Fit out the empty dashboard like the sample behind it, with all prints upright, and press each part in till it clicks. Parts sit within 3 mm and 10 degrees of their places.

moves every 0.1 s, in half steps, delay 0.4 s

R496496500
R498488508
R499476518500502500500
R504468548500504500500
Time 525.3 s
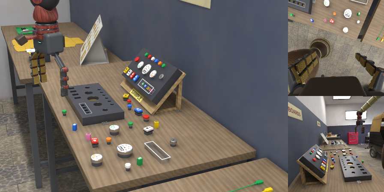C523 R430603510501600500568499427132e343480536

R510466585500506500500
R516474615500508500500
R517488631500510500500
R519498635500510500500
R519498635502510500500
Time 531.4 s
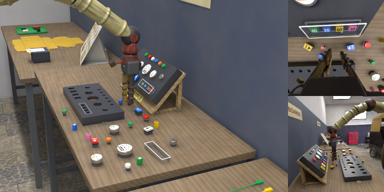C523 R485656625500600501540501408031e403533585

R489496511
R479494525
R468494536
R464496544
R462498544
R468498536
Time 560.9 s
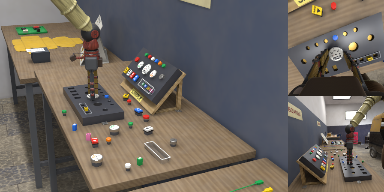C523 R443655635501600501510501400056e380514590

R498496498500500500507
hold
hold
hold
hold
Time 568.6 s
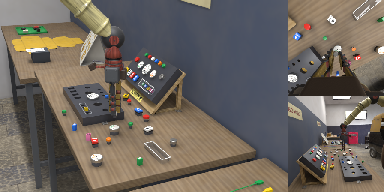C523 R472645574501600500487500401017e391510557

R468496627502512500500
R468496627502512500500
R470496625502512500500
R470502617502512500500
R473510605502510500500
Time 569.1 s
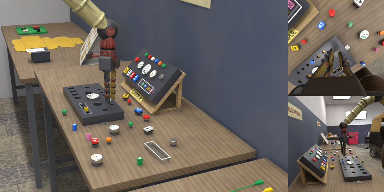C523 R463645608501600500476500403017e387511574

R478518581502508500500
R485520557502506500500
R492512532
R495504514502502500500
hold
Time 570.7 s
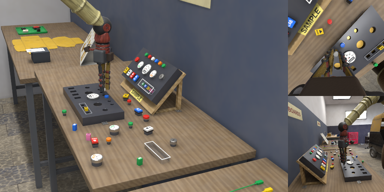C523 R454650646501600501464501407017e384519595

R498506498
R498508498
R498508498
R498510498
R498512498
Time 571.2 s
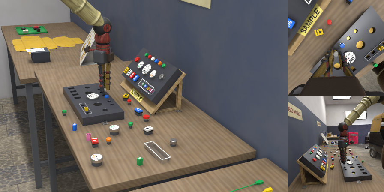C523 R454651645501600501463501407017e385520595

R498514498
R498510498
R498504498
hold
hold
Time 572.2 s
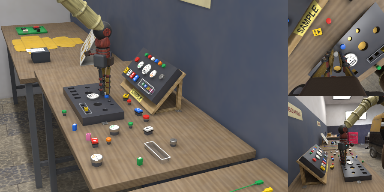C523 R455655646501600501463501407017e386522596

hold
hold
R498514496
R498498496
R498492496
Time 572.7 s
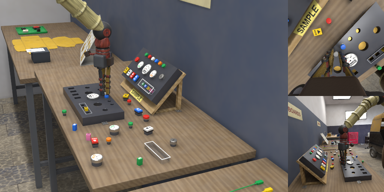C523 R455656646501600501464501407017e387524596

R498490496
hold
R498488496
hold
hold
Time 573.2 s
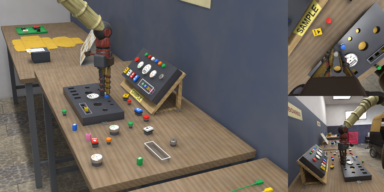C523 R455656646500600501463501407017e386523596

R498492496500500500510
R498496496500500500507
hold
hold
hold
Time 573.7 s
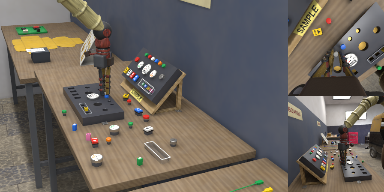C523 R455656646501600501464501407017e386522595

hold
hold
R498498500
hold
hold
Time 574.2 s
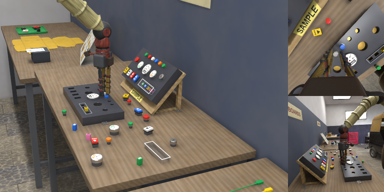C523 R454655645501600501463501407025e386522595

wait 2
R498486498
R500476498
R504470494500496500500
R513472485500490500519
R538480468500474500500
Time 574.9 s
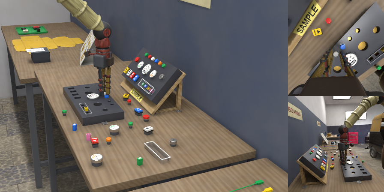C523 R454656645501600501464501407025e386522596

R563490449500458500500
R582500430500446500500
R592500421500438500500
R596496419500434500500
R594496423500436498500
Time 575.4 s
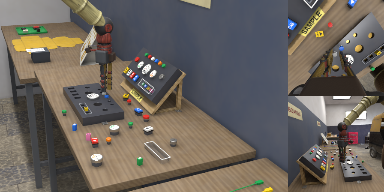C523 R458650642501600501472501404025e386520593

R582500430500442498500
R569506441498450498500
R550514458498464496500
R529522473500476498500
R513516487500486498500
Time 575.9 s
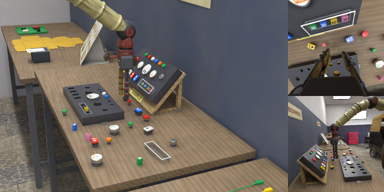C523 R483650623500600501527501404044e400528583

R504508494
hold
hold
hold
hold
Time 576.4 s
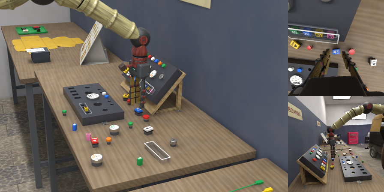C523 R495655612500600501555501417044e407537579

hold
hold
hold
R494496502
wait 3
R496504500500496500500
R496512500500494500500
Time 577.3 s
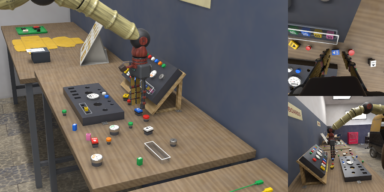C523 R496655612501600501555500417044e407537579

R494518500
R496518500500498500484
R496512500
R498504500
R498498500
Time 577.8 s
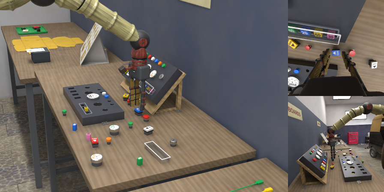C523 R495657613501600501558500418044e408538579

R496498500500500498461
hold
hold
hold
hold
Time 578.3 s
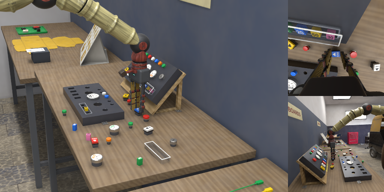C523 R495660613501600501558500419033e408540579

hold
hold
hold
R492486502500504500500
R484472503500510500500
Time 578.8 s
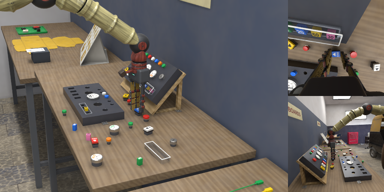C523 R495660613501600501558500419032e408539579

R457442514500530500500
R425424524500552500500
R394428535500572500500
R376452540500586502500
R372478544500592504500
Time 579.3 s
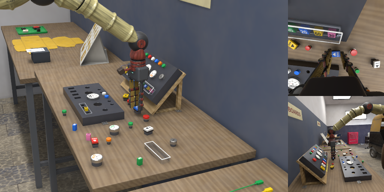C523 R493657613501600501553500415032e407537579

R374492544500594504500
R372498542500594504500
R372498542502594502500
R378502540502588502500
R390506536500580502500
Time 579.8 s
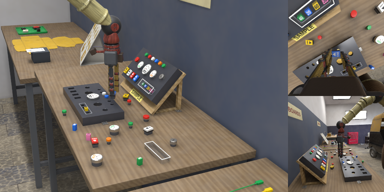C523 R464645623502600501483501401032e389516582

R412514528500564502500
R437520521502548502500
R463516510502528502500
R484506503500514502500
hold
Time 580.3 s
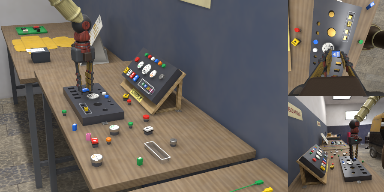C523 R432646634501600500418501443032e372506586

hold
Re510496508
hold
hold
R498502498
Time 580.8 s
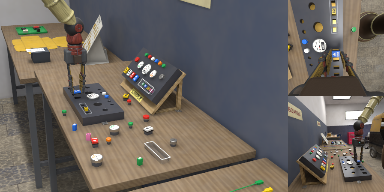C523 R425650636500600500408500460032e369505589

R498506498
R498508498
R500508498502500498500
R500512496
R498514496
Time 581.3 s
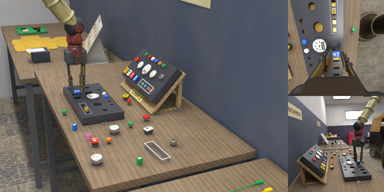C523 R425650636500600500408500460032e369505589

R498518498
R498522498
R498524498
hold
hold
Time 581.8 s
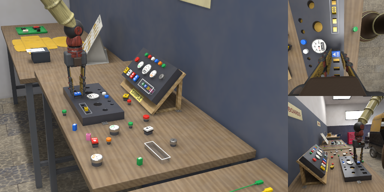C523 R426652636501600501408501460032e370506590

hold
R496508498
R496516498
R496524498
R496528500
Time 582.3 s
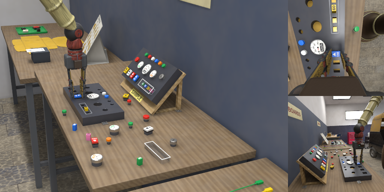C523 R426655636501600501408501460032e371508590

R496530500
hold
hold
R496512498
R496498498
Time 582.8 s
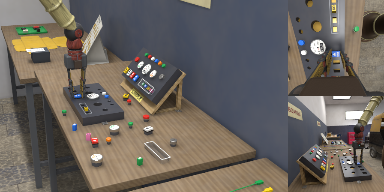C523 R426655636501600501408501460032e372509591

R496492498
R496490498
R496490500500500500500
hold
hold
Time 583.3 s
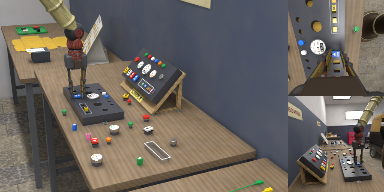C523 R426655636501600501408501460032e371508591

R496492500500500500510
R496494500500500500506
R496496500
hold
R500498498
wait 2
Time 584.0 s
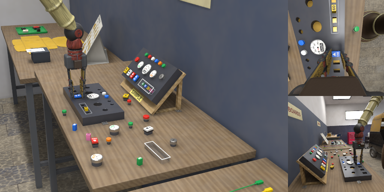C523 R426655636501600501408501460033e371507590

hold
hold
hold
hold
R500496496
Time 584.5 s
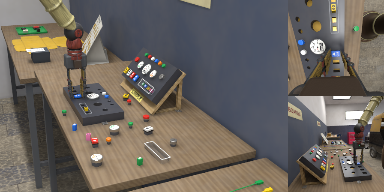C523 R425655636501600501408501460038e371508591

R502498496
hold
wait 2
R498484496
R500472494
R505468478500494500500
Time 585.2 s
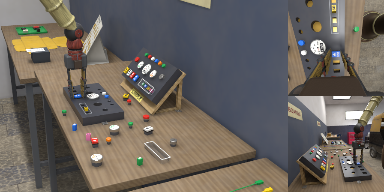C523 R426655636501600501408501460038e371508590

R510474454500484502486
R522484419500470500500
R534492390500460500500
R537498370500454500500
R539498366500452500500
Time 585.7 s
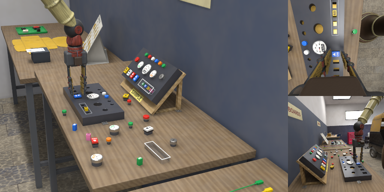C523 R426650633501600501410501457038e370505588

R539498366498450500500
R539498368498450498500
R537498368498450498500
R537500368496452498500
R536510374496454500500
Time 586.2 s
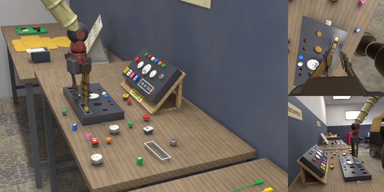C523 R436649602501600502433502426024e373501573

R532522383498456500500
R525528407498464500500
R518524431496474498500
R510514460496484498500
R503504482
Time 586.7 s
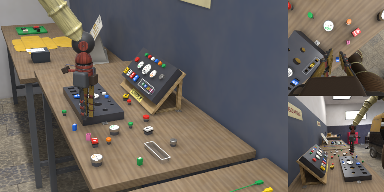C523 R447651568501600502472502404024e378502557

R500498496498498498500
hold
R498496500
hold
hold
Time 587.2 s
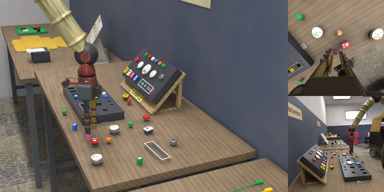C523 R451656554501600501488501401024e384506549

hold
R496496502
R496496504
hold
hold
hold
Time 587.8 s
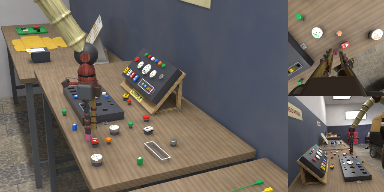C523 R451656554501600500489500401024e384506549

R496504500500506500500
R496512500500510500500
R496518502
R496516500500502500485
R496512500
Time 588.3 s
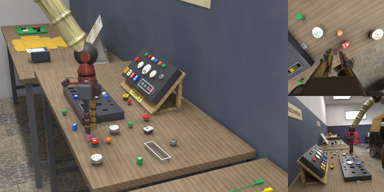C523 R451656555501600500488500401024e384506549

R498506500
hold
hold
R498496500500500500487
hold
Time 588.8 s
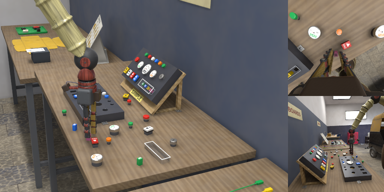C523 R450661555501600500484500401022e386508550

hold
hold
hold
hold
R496486508500506500500
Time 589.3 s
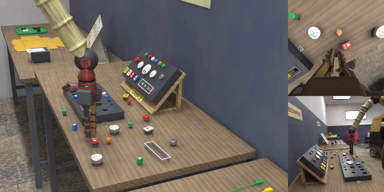C523 R450661555501600500484500401012e386509550

R493474520500514500500
R489452550500534500500
R484438577500554500500
R481444601500572500500
R478466611502580500500
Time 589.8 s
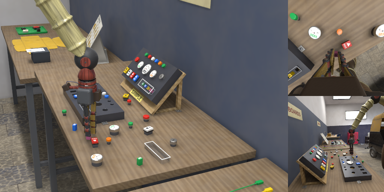C523 R450660556501600500481500402012e386508550

R481486607502578500500
R485500595502570502500
R488506573502554502500
R489506552502538500500
R492502530502522498500
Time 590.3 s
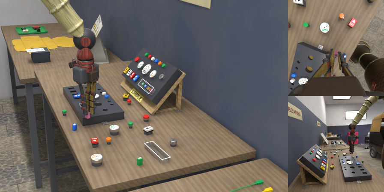C523 R446648580501600500431501428012e378502560

R495500512502512500500
R498498504
hold
R498496500
hold
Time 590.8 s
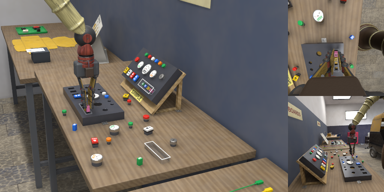C523 R444650595501600500409501459012e377503569

hold
hold
R498502500
R498506500
R496508500500500498500
R498508500
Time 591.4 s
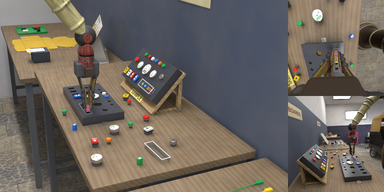C523 R444650595500600501408501460012e377503569

R498510500
R498512500
R496512500
R496510500
R496504500
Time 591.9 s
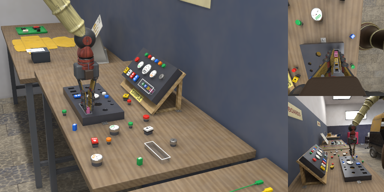C523 R444653595501600501408501460012e378504569

hold
hold
R496508500
R496516500
R496522500
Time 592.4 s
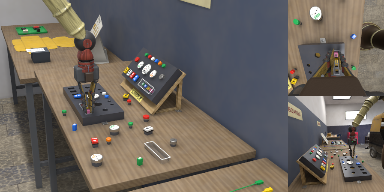C523 R444655595501600501408501460012e380506570

R496528500
hold
R496528500
hold
hold
R496512500
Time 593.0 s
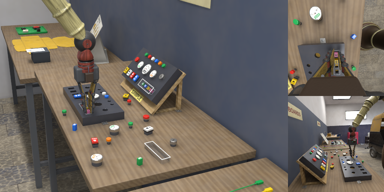C523 R444655595501600501408501460012e381507570

R496498500
R496492500
R496490500
hold
hold
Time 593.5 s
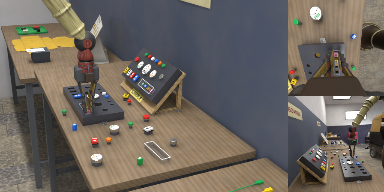C523 R444655595501600500408501460012e381507570

hold
R496492500500500500510
R496494500500500500506
R496496500
hold
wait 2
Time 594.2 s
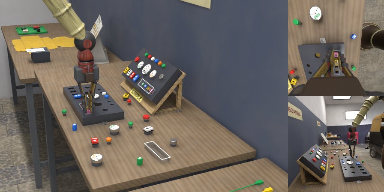C523 R444655595501600501408502460012e379506570

R498498500
hold
hold
hold
hold
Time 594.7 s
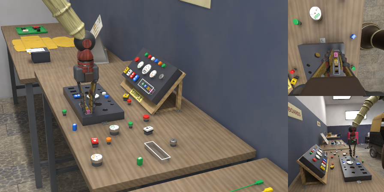C523 R443655595501600501408501460018e379506570

R498484500
R498474498500500500517
R501472488
R504478470500504500500
R515486435500508500500
R523494401500510500500
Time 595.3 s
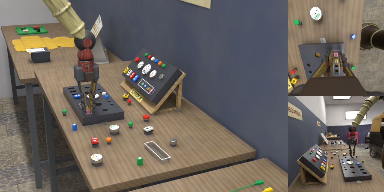C523 R444653595501600501408501460018e379505570

R528498377500512500500
R531498367500512500500
R531506369500512500500
R528514381498512500500
R521520405498510500500
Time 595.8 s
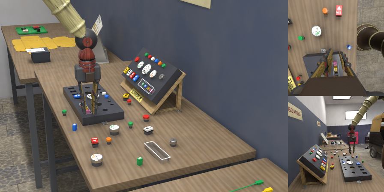C523 R448650579501600501406501465029e379503562

R516520431498506500500
R508512460498504498500
R503502482
R498498494
R496498498498500500500
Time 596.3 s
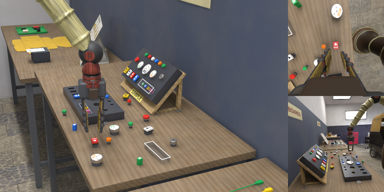C523 R455654548500600502403501475035e385506547

hold
hold
hold
hold
hold
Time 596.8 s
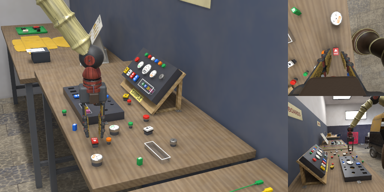C523 R456655544501600501403501477035e386508544

R500504500500496500500
R500512498500494500500
R500518498
R500516500500498498484
R496512500
R494506500500500500500
R496500500
